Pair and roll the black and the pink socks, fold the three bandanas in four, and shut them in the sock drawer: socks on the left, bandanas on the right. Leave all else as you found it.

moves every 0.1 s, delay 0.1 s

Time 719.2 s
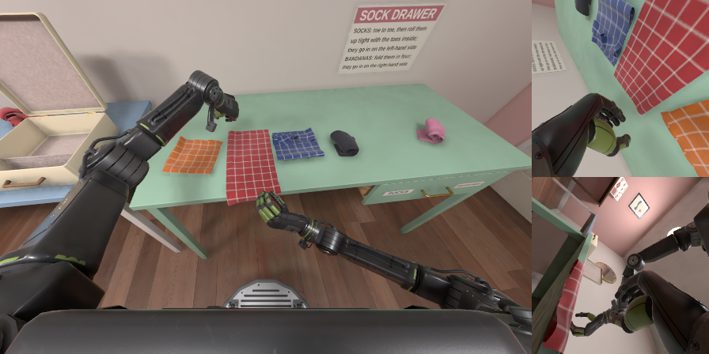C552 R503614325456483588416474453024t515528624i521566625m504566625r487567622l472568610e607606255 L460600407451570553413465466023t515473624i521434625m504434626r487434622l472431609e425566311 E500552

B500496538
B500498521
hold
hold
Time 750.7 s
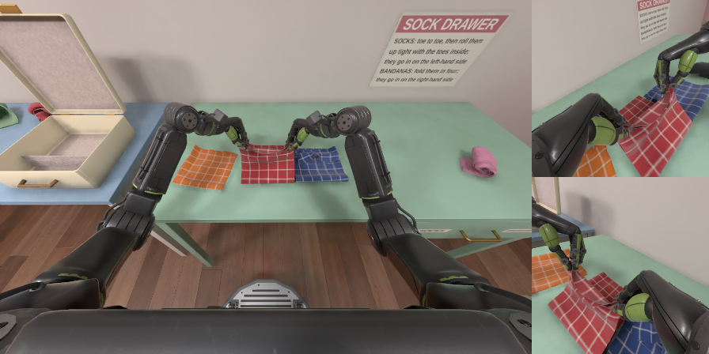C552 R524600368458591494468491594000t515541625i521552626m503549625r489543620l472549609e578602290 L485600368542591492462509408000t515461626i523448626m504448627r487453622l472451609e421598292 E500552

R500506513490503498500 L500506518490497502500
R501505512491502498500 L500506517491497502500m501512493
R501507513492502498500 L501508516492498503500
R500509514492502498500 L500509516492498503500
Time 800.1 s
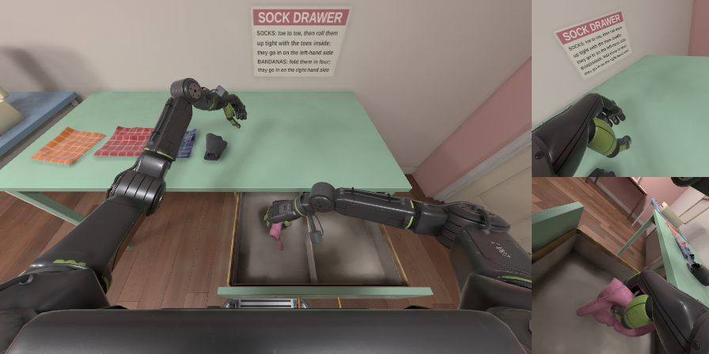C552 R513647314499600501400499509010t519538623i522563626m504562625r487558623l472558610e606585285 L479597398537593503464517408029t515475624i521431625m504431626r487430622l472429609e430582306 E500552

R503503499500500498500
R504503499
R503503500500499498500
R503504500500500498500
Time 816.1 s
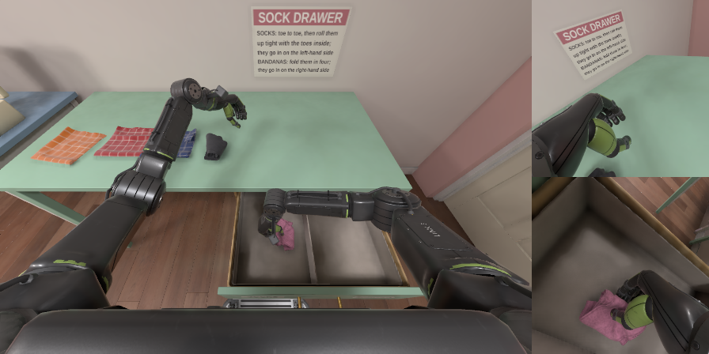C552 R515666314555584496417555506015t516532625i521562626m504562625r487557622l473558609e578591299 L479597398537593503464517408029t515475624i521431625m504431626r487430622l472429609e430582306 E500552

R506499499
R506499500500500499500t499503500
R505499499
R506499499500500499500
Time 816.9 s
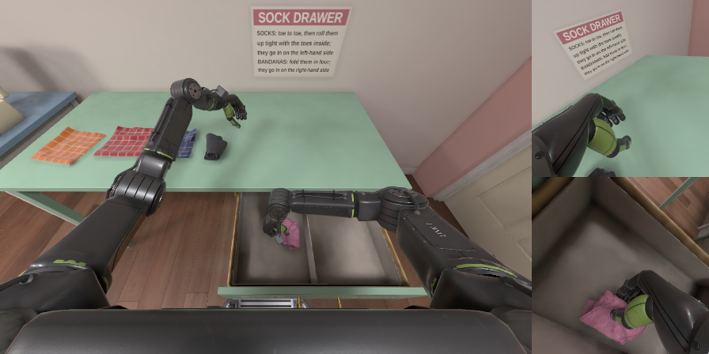C552 R519666314557582496418557506016t516531625i521562626m504562625r487557622l473558609e581590299 L479597398537593503464517408029t515475624i521431625m504431626r487430622l472429609e430582306 E500552

R505499499500500499500
R505500499500500498500
R505501499500500498500
R505502500500500498500
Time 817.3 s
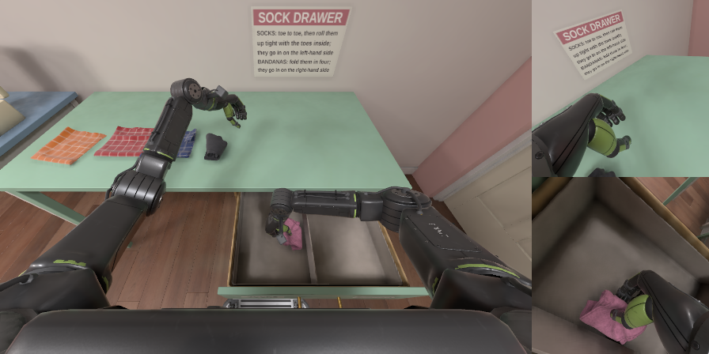C552 R522666314559581496419559506016t516531625i521562626m504562625r487556622l473557609e582589299 L479597398537593503464517408029t515475624i521431625m504431626r487430622l472429609e430582306 E500552

R505502500499500497500
R505502499499500497500
R505502499500500497500
R505503499500500497500
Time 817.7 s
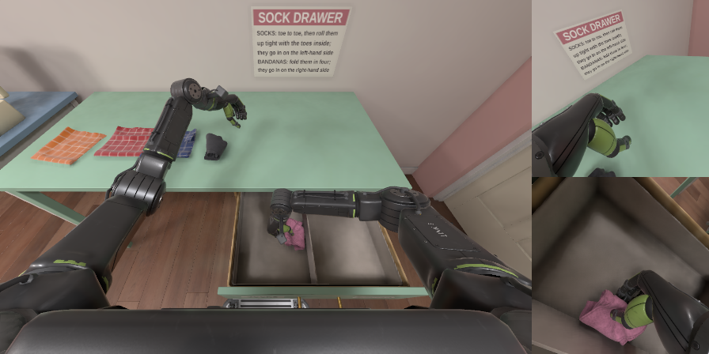C552 R524667314562578495422562506016t516531625i521562626m504562625r487556622l473557609e582589299 L479597398537593503464517408029t515475624i521431625m504431626r487430622l472429609e430582306 E500552

hold
R501500499
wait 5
R501500499
hold
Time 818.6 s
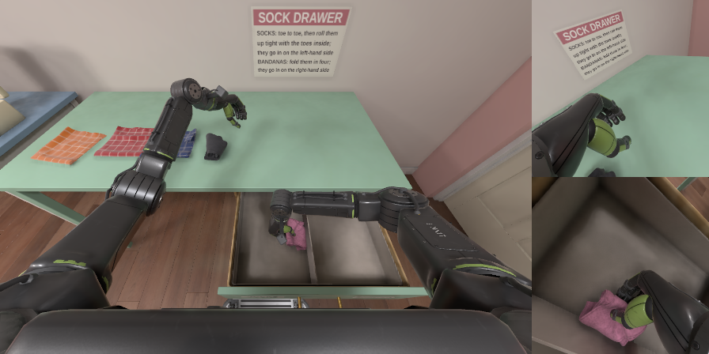C552 R526668314564577495423564506016t516531625i521562626m504562625r487556621l473557609e581590299 L479597398537593503464517408029t515475624i521431625m504431626r487430622l472429609e430582306 E500552

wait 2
R500498499r501500500l500501500
R501497500i500497500m500498500r501503500l500503500
R502495500501500500500t500509498i499497499m500499500r501500500l500501500
R503495499t500515496i499494498m500497499r500499500l500499500
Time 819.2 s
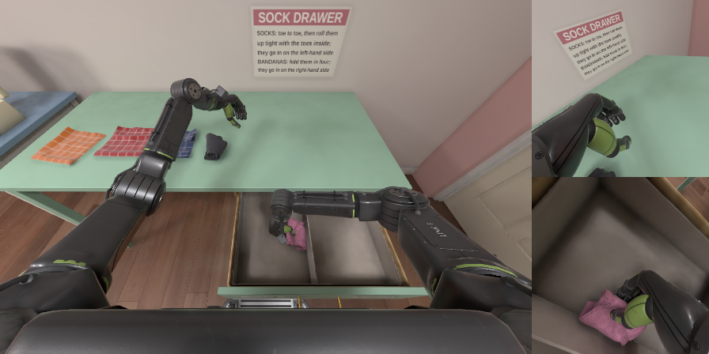C552 R526667314564577495423564506016t516531626i521562626m504561625r488558622l473559609e582590299 L479597398537593503464517408029t515475624i521431625m504431626r487430622l472429609e430582306 E500552

R503495499500499499500t501519494i499491497m500496498r500497500
R504495500t501516495i500492498
R505497500500500499500m500497499
R506499500t500514496
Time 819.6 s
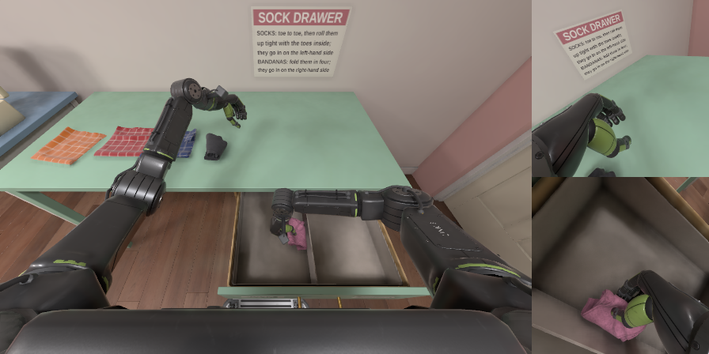C552 R528665314565576496424565505012t516534625i521562626m504561625r488556622l473557609e583589299 L479597398537593503464517408029t515475624i521431625m504431626r487430622l472429609e430582306 E500552

R506499499500500499500t500513496
R506499499500500498500i499493498
R506500500t500512497
R505501500500500498500t500511497i500494498
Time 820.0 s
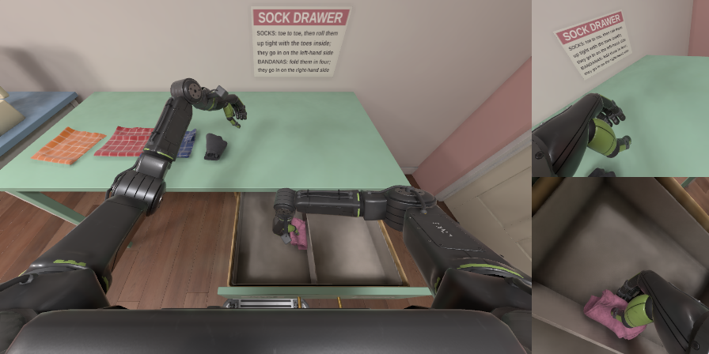C552 R530665314566575495425566505012t516534625i521562626m504561625r488556622l473557609e584588299 L479597398537593503464517408029t515475624i521431625m504431626r487430622l472429609e430582306 E500552

R505502499500500498500t500510497
R505502499500500498500l500499500
R505503499500500498500t500509498i500495499
R503504499500500498500t500508498m500498500
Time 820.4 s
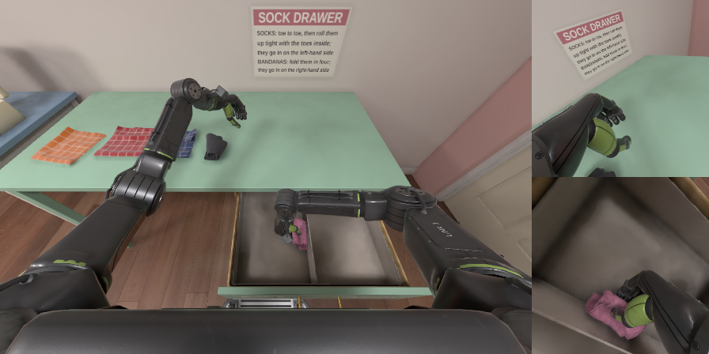C552 R532666315568573495427568505013t516534625i521561626m504561625r488556622l473557609e584588299 L479597398537593503464517408029t515475624i521431625m504431626r487430622l472429609e430582306 E500552

R501502499500500498500t500509498
Rr500498500
Rt499508498
Rt499507498
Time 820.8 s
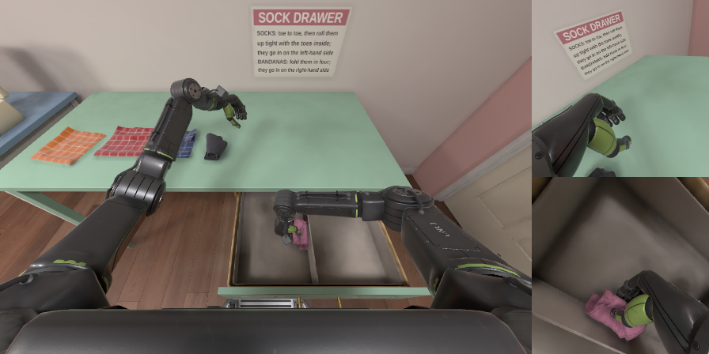C552 R532667314570572495429570505013t516533626i522562626m504561626r488556622l473556609e583589299 L479597398537593503464517408029t515475624i521431625m504431626r487430622l472429609e430582306 E500552

Ri499496499r500498499
Rt499506498
R501500499500500501500
R501500499500500502500t499505498r500501500l499501500
R501500499500500504500t499502499i500499499m500500499r500505500l499505500
R501500499501500508500t499501499m500501500r500506500l500507500e512497497
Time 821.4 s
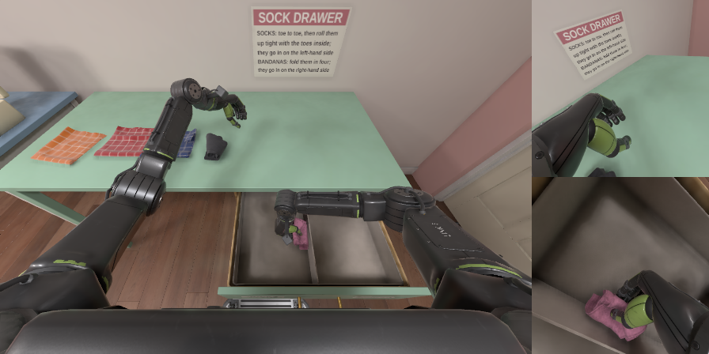C552 R532667314569573495428569505014t516532625i521561626m504560626r487555622l473556609e584589299 L479597398537593503464517408029t515475624i521431625m504431626r487430622l472429609e430582306 E500552

R501500499501501510500t499499499i500502499m500503500r500508500l500507500
R501499500501501511500m500503500l500505500
R501499500501500511500t500498499i500504500m500505500r500505500l500505500
R501500499500500511500t500498499
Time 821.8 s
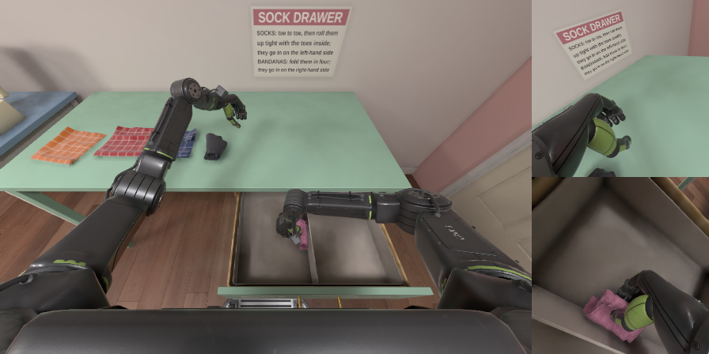C552 R532667315558581496419558506018t515530625i521563625m504563625r487563622l473564609e590587296 L479597398537593503464517408029t515475624i521431625m504431626r487430622l472429609e430582306 E500552

R500500499500500511500t500496499i500505500m500504500r500504500l500504500
R500500499501500511500t499496500i500503500m500502500l500503500
R500500499501500510500t500494500i500504500m500504500r500505500l500505500
R499500499501500508500t500495500i500502500
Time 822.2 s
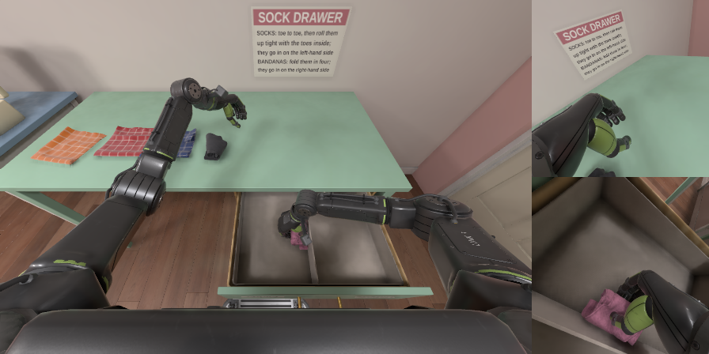C552 R531668315542591497410543507028t515526624i521568625m504568625r487568622l473569609e597587292 L479597398537593503464517408029t515475624i521431625m504431626r487430622l472429609e430582306 E500552

R498499500500500506500t500492500i500504500m500505500r500505500l500505500
R497499500500500506500
R498499500501500505500t500492500i500505500m500505500r500505500l500505500
R498499499501500505500
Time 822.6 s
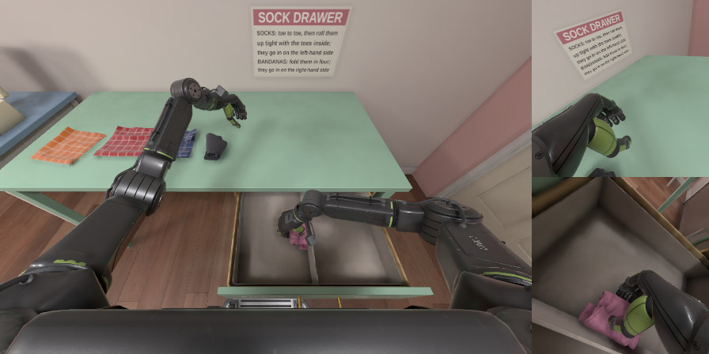C552 R530668315533594498406534507039t515519624i521572625m504573625r487573622l473575609e600587289 L479597398537593503464517408029t515475624i521431625m504431626r487430622l472429609e430582306 E500552

R498499499500500505500t500492500i500505500m500505500r500505500l500506500
R498499499500500506500l500504500
R498498500501500505500t500493501i500504500m500504500r500504500l500505500
R498496500500500503500i500503500
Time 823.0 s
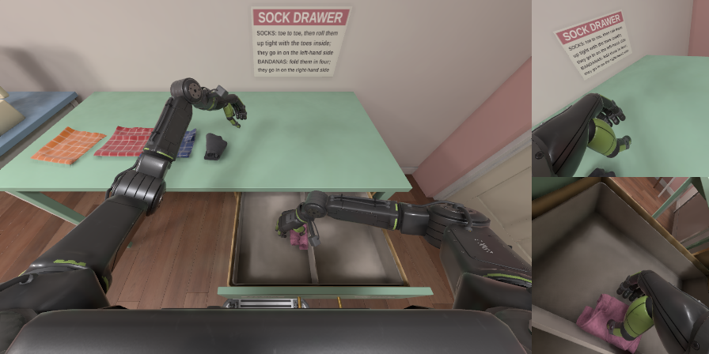C552 R529668315526597498404526507051t515512624i521578625m504578626r487578622l473581609e603588287 L479597398537593503464517408029t515475624i521431625m504431626r487430622l472429609e430582306 E500552

R498495499500500502500t499497501
R499494499t499499500
R498494499500500501500i500502500m500502500r500502500l500501500
R498494500500500501500
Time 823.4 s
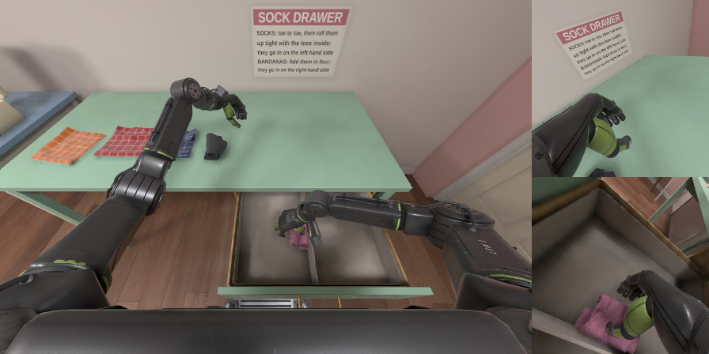C552 R528666315524597498403524507057t515509625i521580625m504580626r487580622l473583609e604587287 L479597398537593503464517408029t515475624i521431625m504431626r487430622l472429609e430582306 E500552

R499494500t500501500
R499493499t500503500
R499493499
R499493499
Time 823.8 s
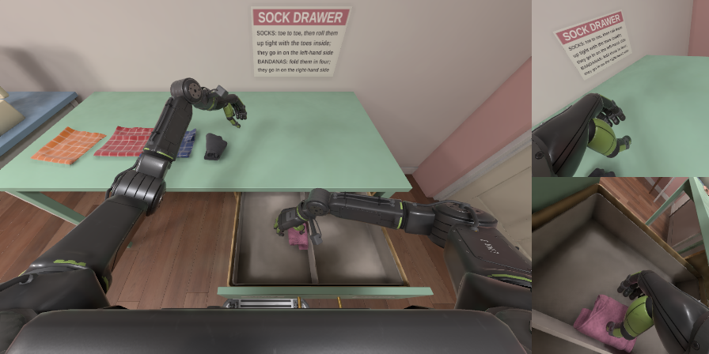C552 R527663315523597498403523507057t515510624i521582625m504582626r487582622l473584609e604586287 L479597398537593503464517408029t515475624i521431625m504431626r487430622l472429609e430582306 E500552

R499494499i500501500m500501500r500501500l500501500
R499494499
R499494498
R498494498500500501500
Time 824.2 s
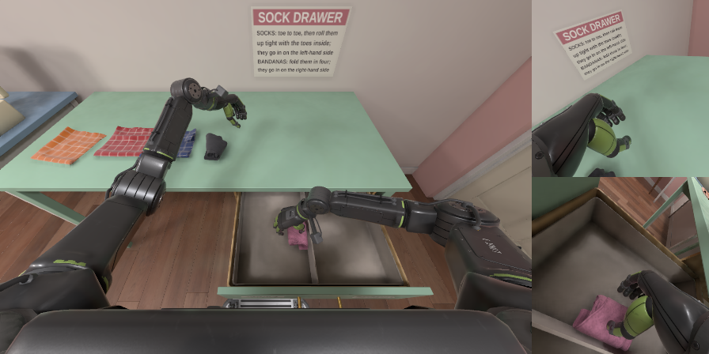C552 R527661315523597498403523507056t515511624i521582625m504582625r487583622l473585609e604586287 L479597398537593503464517408029t515475624i521431625m504431626r487430622l472429609e430582306 E500552

R498493499
R498493499
R498494499t500499500i500501500r500501500l500501500
R498494499500500501500
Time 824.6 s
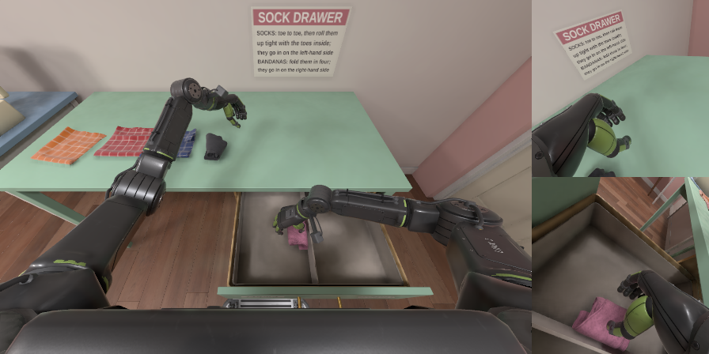C552 R526659314522598498403522507056t515511624i521582625m504583625r487583622l473585609e605585287 L479597398537593503464517408029t515475624i521431625m504431626r487430622l472429609e430582306 E500552

R497493499
R498494498
R497494498500501501500
R498494498
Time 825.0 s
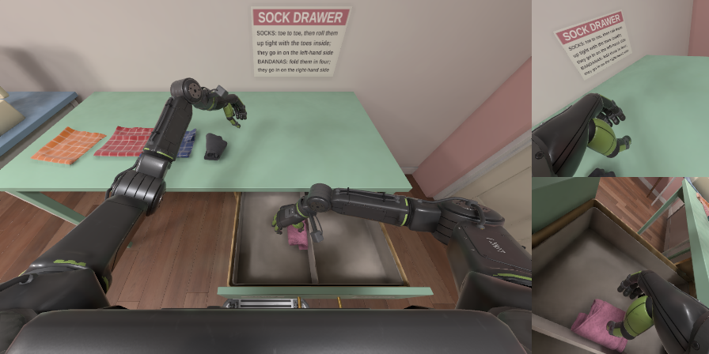C552 R525656314521598498402521507057t515511624i521583625m504583625r487583622l473586609e605584287 L479597398537593503464517408029t515475624i521431625m504431626r487430622l472429609e430582306 E500552

R498494498i500501500m500501500r500501500
R498494499501500501500
R497494499
R497494498
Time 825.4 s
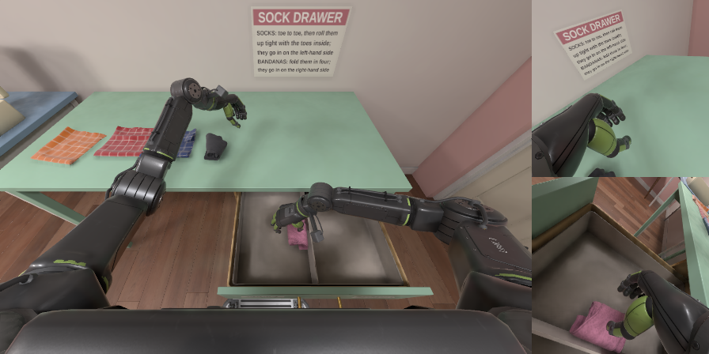C552 R524654314520598499402520508058t515510624i521584625m504583625r487584622l473586609e606584287 L479597398537593503464517408029t515475624i521431625m504431626r487430622l472429609e430582306 E500552

R497494498
R498494498500500501500
R498494498
R498494498500500501500t500499500m500501500r500501500l500501500
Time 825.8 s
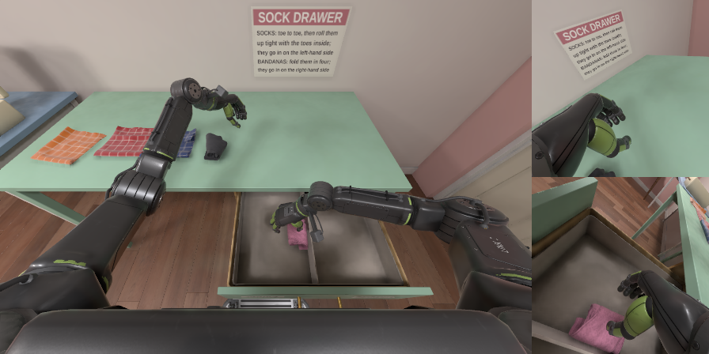C552 R523652313519598499402519508058t515510624i521584625m504583625r487584622l473586609e606583288 L479597398537593503464517408029t515475624i521431625m504431626r487430622l472429609e430582306 E500552

R497494499500500501500
R498494499
R498494499500500501500
R498494499
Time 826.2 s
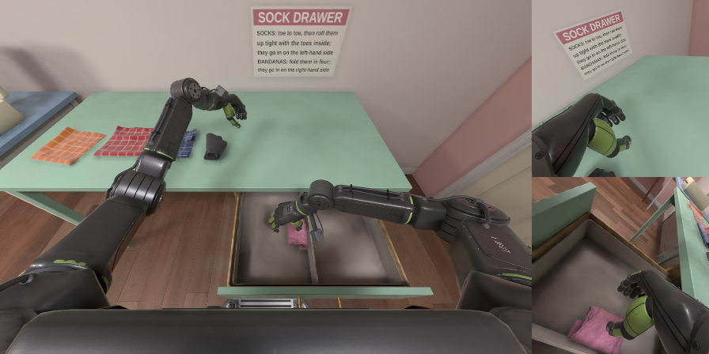C552 R522650313517598499402517508059t514510624i521584625m504584625r487585622l473587609e606583288 L479597398537593503464517408029t515475624i521431625m504431626r487430622l472429609e430582306 E500552

R497494498
R497494498500500501500t501499500i500501500m500501500r500501500l500501500
R498494498
R498494498
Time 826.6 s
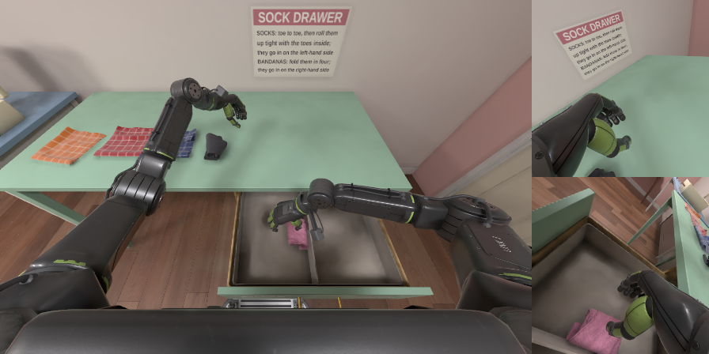C552 R521647313516599499402516508060t515509624i521584625m504584625r487585622l473588609e606582288 L479597398537593503464517408029t515475624i521431625m504431626r487430622l472429609e430582306 E500552

R498494498500501501500t500499500
R498494499e500496503
R498494499
R497494498i500501500
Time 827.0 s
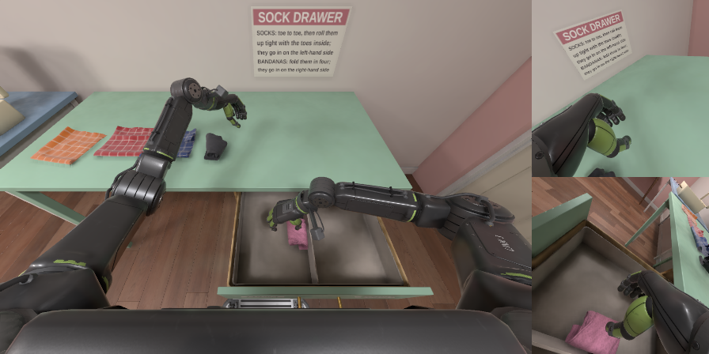C552 R520645313515599499402515509061t515509624i521585625m504585625r487586622l473588609e606581288 L479597398537593503464517408029t515475624i521431625m504431626r487430622l472429609e430582307 E500552

R497494498500500501500
R498494498
R499495499
hold
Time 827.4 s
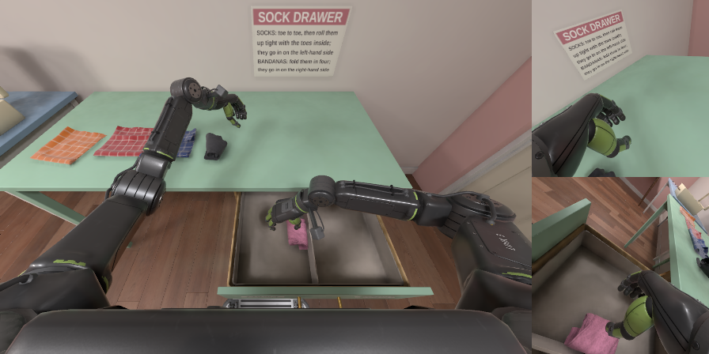C552 R519643312514599498401514509062t515508624i521586625m504585625r487586622l473588609e606580289 L479597398537593503464517408029t515475624i521431625m504431626r487430622l472429609e430582306 E500552

hold
Lt500501500i500498500m500499500r500499500l500499500
R501497499501501501500 L498499498501502501500t500502500m500498500r500498500l500498500
R502495498t500502500i500499500r500499500l500499500 L496499497503505503500t500505500i500495500m500495500r500495500l500495500
R504492498500502501500t500501500 L493499496505508506500
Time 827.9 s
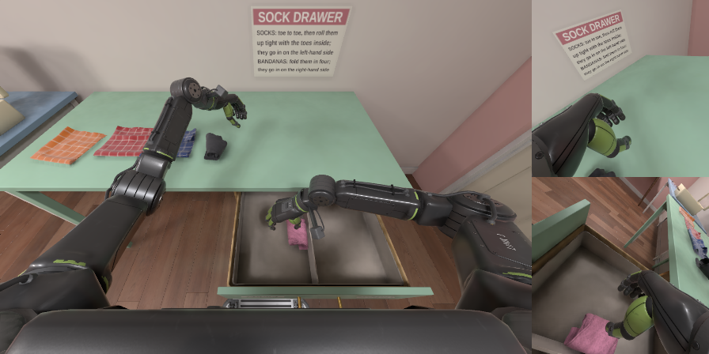C552 R519642312513599499401513510062t515508624i521586625m504585625r487586622l473588609e607580289 L479597397537593503463518409031t515476624i522430625m504430626r487430622l472428609e430582306 E500552

R505489498500503501500l500498500 L491499495506511508500t501506500i499495500m500495500r500495500l500495500
R506487498500503501500i500499500m500499500r500499500 L490499495506512509500t501505500i499495500m500496500r500495500l500495500
R506487499500503501500t500501500r500498500 L489500495506512509500t500505500i500495500m500495500r500495500l500495500
R506488499500503501500t500506500i500497500m501498500 L489499495507512509500t500506500i500495500m500495500r500495500l500495500
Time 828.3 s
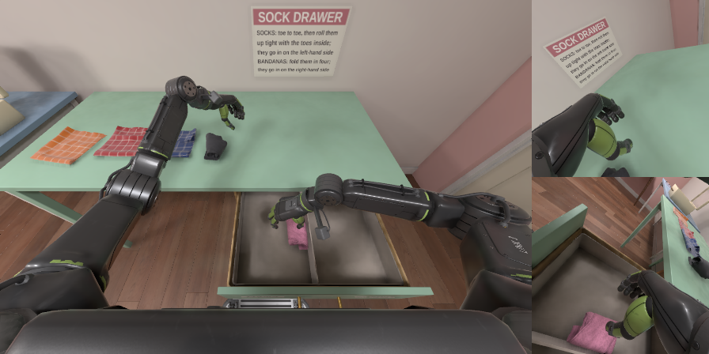C552 R521639312512599499402512513061t515509624i521585625m504585625r487585622l473586609e610578287 L475597396529596506450520416041t515481624i521425625m504425626r487424622l472423609e427581306 E500552

R507488498501503501500t500501500i500499500m501500500l500499500 L490499495507512509500t500505500i500495500m500495500r500496500l500496500
R506488498501504501500t500506500i500497500m500498500 L490500495507512509500t500506500i500494500m500494500r500494500l500495500
R506488499500504501500t499500500i500499500m500499500r500499500l500498500 L490500495507513509500l500496500
R506488498500503502500m500498500 L489500495506513509500t500506500i500494500m500494500r500494500l501497500
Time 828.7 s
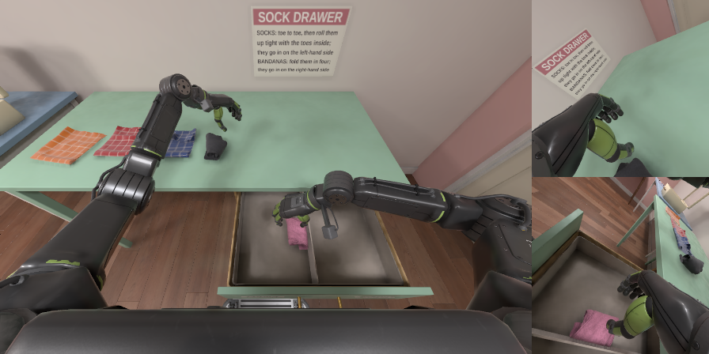C552 R524633311510599499402510519056t515513624i521583625m504584625r487583622l473585609e614575284 L470598395515598512430520431055t515488624i521418625m504418626r487418622l472416609e424580306 E500552

R507488499500503502500t500499500m500499500r500498500 L489500494506512509500l500496500
R507488499500503501500i500499500m500498500 L490501494507512509500t500507500i500494500m500494500r500494500l501496499
R508488499501503501500m500499500r500498500l500499500 L490503495506512509500l500495499
R510487499501504502500t500505500i500497500m500499500 L489504495505513507500t500506500i500494500m500494500r500494500l500494498
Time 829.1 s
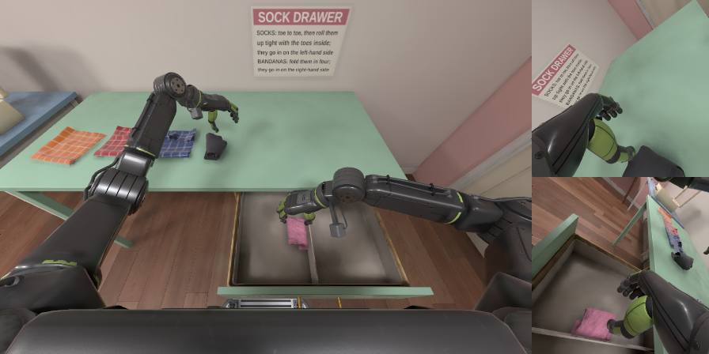C552 R527628311507600498403508523054t515513624i521582625m504582625r487582622l473584609e617573281 L465598393505598521416515448068t515494624i521412625m504412626r487411622l472410609e421579305 E500552

R512485499500506502500t500500499i500499500l500498500 L488505495504514506500t500505500i500495500m500495500r500495500
R515483500501508503500t500505500i500497500m500498500r500499500 L487507495501515504500t500505500i500496500m500496500r500495500l500496498
R519481501502510504500t500499500i500499500m500499500r500499500 L485509495499516502500t500505500i500496500m500496500r500496500l500496498
R521481501501510504500m500498500 L486510496499516501500t500503500
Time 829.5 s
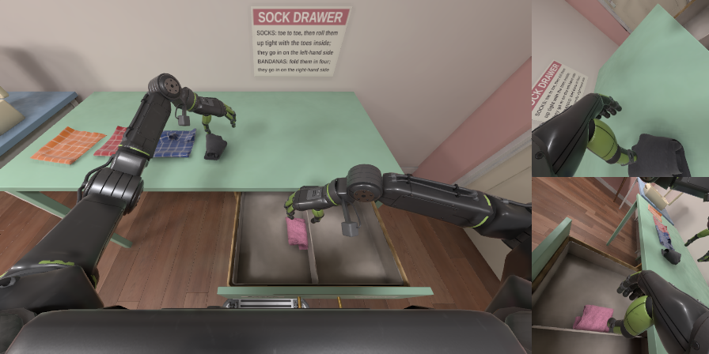C552 R531623311505600499405505530050t515515624i521580625m504581625r487581622l473582609e623568275 L460601392500597526407510465080t515500624i521406625m504406626r487405622l472405607e419577305 E500552

R521481502501510504500t500499500m500499500r500498500l499499500 L486511496499516501500t500503500i500496500m500496500r500496500l499495498
R521482503502510503500i500499500m500498500 L487512496498516501500
R522483504502511503500m500499500l500498500 L488512497498516501500t500502500i500498500
R523483506501512504500t500505500i500497500m500498500l500499500 L491511497499512501500
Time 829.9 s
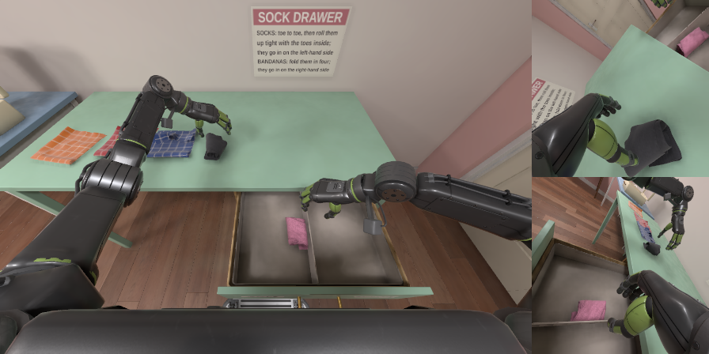C552 R541614313498600502411497546048t515515624i521579625m504579626r487579622l472581609e630562264 L453607390506597522401508491090t515505624i521401625m504401626r487400622l472402605e421572308 E500552

R524483508502513504500t500500501i500499500m500499500r500498500l500498500 L494510497500507500500
R525483510502514503500t500505500i500497500m500498500l500499500 L496509498500503500500
R525484512502514502500t500499500i500499500m500499500l500498500 L498508498
R525485513503514502500t500501500m500498500l500499500 L500509499
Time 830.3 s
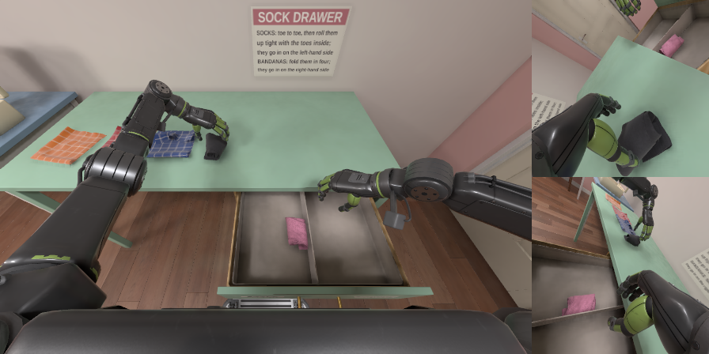C552 R552607317493600506422491563045t515517625i521576625m504577625r487577622l472579609e634555253 L450612390508598520400508504091t515507624i521400625m504401626r487400622l472400605e425568311 E500552

R524485513503514502500r500499500 L500509499
R519488510502511502500 L500506499
R512492506501508502500 L499504498
R505496502
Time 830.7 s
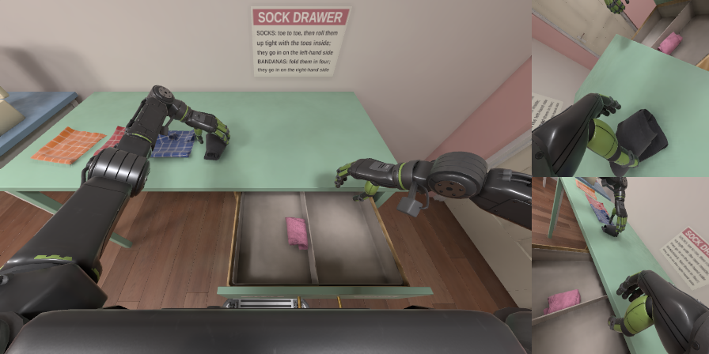C552 R562601322491599511437486576042t515518625i521576625m504575625r487576622l473578609e635550246 L450616390508598520400507504091t515507624i521400625m504401626r487400622l472400605e426569311 E500552

R501498500
L499499499
hold
hold
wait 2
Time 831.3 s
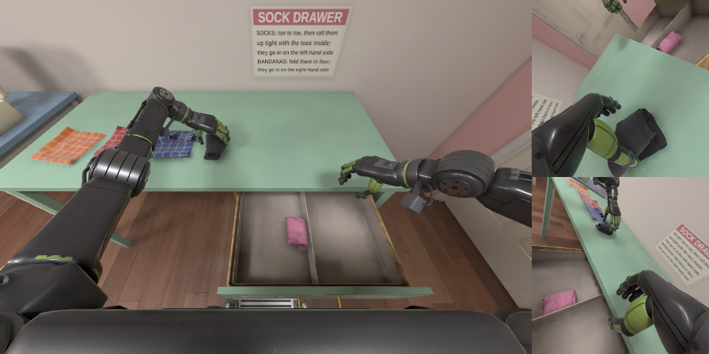C552 R564600323491599511439485578042t515518625i521576625m504575625r487576622l473578609e635549245 L450616390508598520400507504091t515507624i521400625m504401626r487400622l472400605e426569311 E500552

R498499499
L498499499
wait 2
L500499498
hold
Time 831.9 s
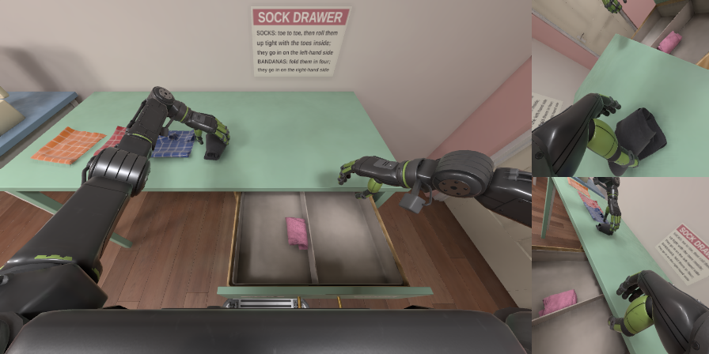C552 R563600323491599511439485578042t515518625i521576625m504575625r487576622l473578609e635549245 L450616390508598520400507504091t515507624i521400625m504401626r487400622l472400605e426569311 E500552

R499501499 L499501498
R499507499e500508501 L499507498e500506500
R499514499e500515501 L499514499e500514501
R499515498e500518501 L499516499e501517501
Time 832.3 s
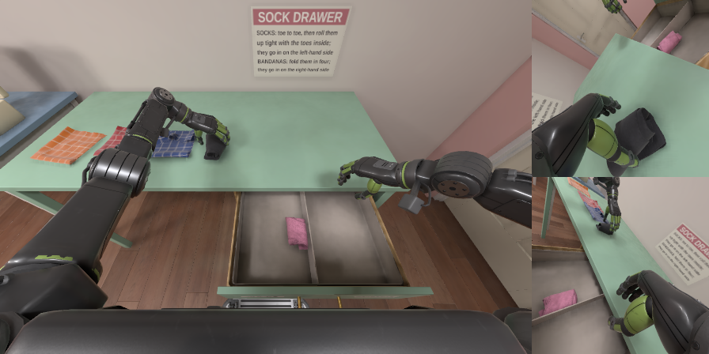C552 R563601323491599511439485578042t515518625i521576625m504575625r487576622l473578609e635550245 L450617390508598520400507504091t515507624i521400625m504401626r487400622l472400605e426569311 E500552

R499509499e500513501 L500509499e501511501
hold
hold
hold
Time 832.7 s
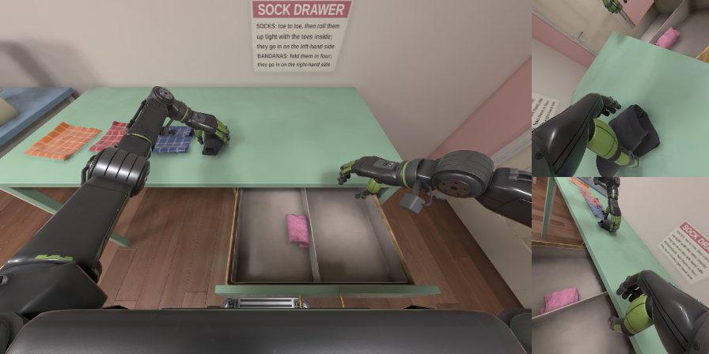C552 R563600323491599511439485578042t515518625i521576625m504575625r487576622l473578609e635549245 L450616390508598520400507504091t515507624i521400625m504401626r487400622l472400605e426568311 E500552

hold
L499500498
Lt500499500i500501500r500501500
hold
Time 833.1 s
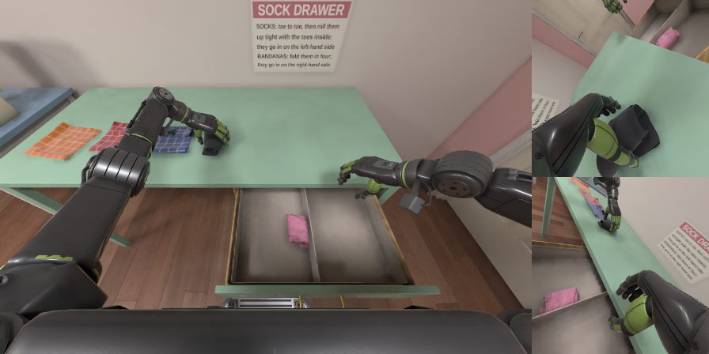C552 R563600323491599511439485578042t515518625i521576625m504575625r487576622l473578609e635549245 L450616390508598520400507504091t515507624i521400625m504401626r487400622l472400605e426569311 E500552

L500499499t500498501r500504500l500503501
Lt500488502i500506501m500503500
L501500499t500495500i500505500m500504500r500504500
Lt500499499i500505500r500504500l500503501
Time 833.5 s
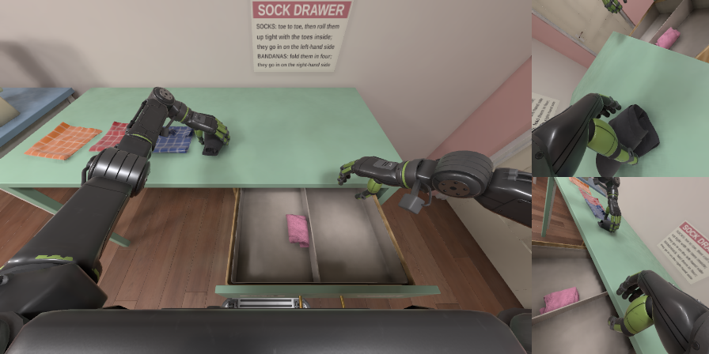C552 R563600323491599511439485578042t515518625i521576625m504575625r487576622l473578609e635549245 L450616390508598520400507504082t515500626i521404626m504402626r487403622l472403606e426569311 E500552

L500500499t500503499i500503500m500504500r500504500l500505502
L500500499t500499500i500504500m500504500r500504500
Lt500497500i500504500m500504500r500505500l501505502
L500500499t500492500i500504500m500505500r500505500
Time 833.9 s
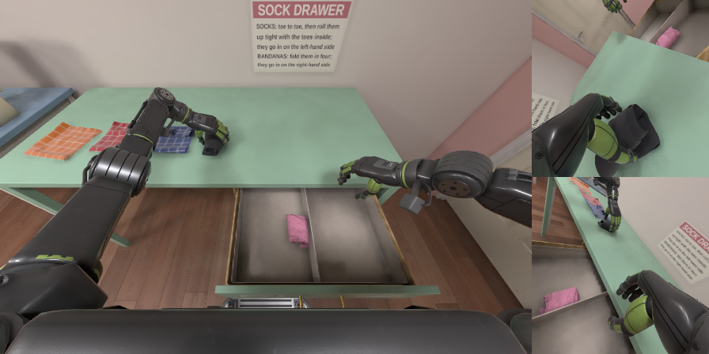C552 R563600323491599511439485578042t515518625i521576625m504575625r487576622l473578609e635549245 L451617390508598520400507504077t515500625i521409626m504407626r487408622l472408608e426569311 E500552

L501500499t500491500i500504500m500505500r500505500l500506501
Li500504500m500505500r500505500
Lt500492500i500504500m500505500r500505500l500506500
L500499499t500498500i500504500m500505500r500505500
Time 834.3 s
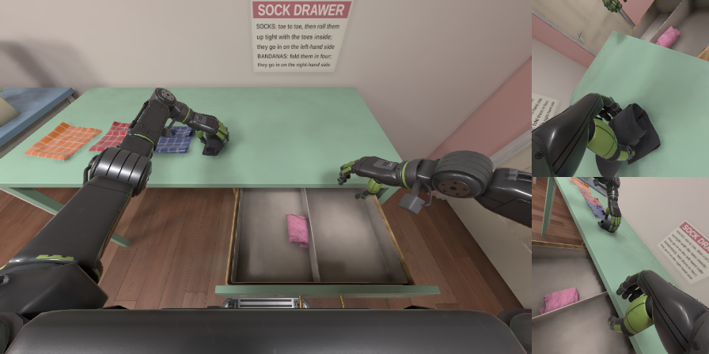C552 R563600323491599511439485578042t515518625i521576625m504575625r487576622l473578609e635549245 L451617390508598520400507504063t515491625i521414626m504413626r487414622l472414609e426569311 E500552

L501499499500500499500t500493500i500504500m500505500r500505500l500505500
Lt500498500i500504500m500505500r500505500
L501499498500500498500t500492500i500505500m500505500r500505500l500506500
L501499498t500497500i500505500m500506500r500505500l500504500
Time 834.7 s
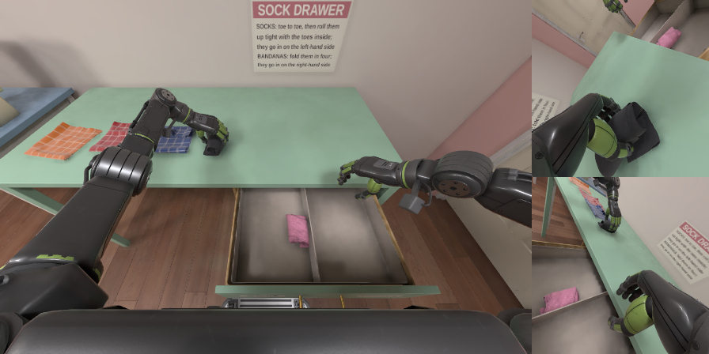C552 R563600323491599511439485578042t515518625i521576625m504575625r487576622l473578609e635549245 L452617390509598520400508504053t515486625i521419626m504419626r487421622l472420609e427568311 E500552

L500499499500500499500t500491500i500505500m500506500r500505500l500506500
L501499499500500499500t500495500i500505500m500506500r500505500
L501499499500500498500i500506500m500506500r500505500l500506500
L501499499t500494500i500506500m500506500r500505500
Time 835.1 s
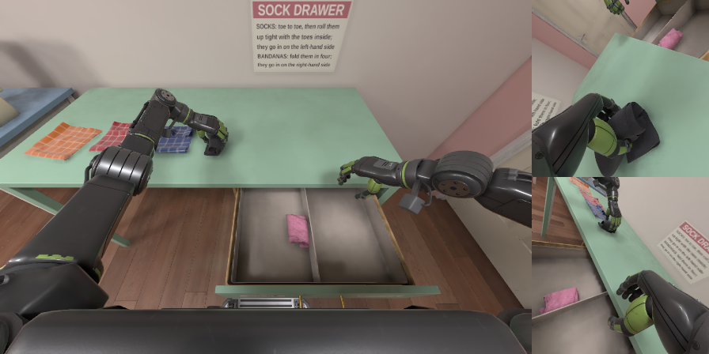C552 R563600323491599511439485578042t515518625i521576625m504575625r487576622l473578609e635549245 L452617390511597520401510504040t515480625i521424626m504426626r487427622l472426609e427568311 E500552

L501498499501500499500t500493499i500506499m500506499r500506500l500505500
L501499498501500498500i500506499m500506499r500506500l500504500
L500499498500500498500t501493500i500506500m500506500r500506500l500505500
Lt501495500m500505500r500505500l500504500
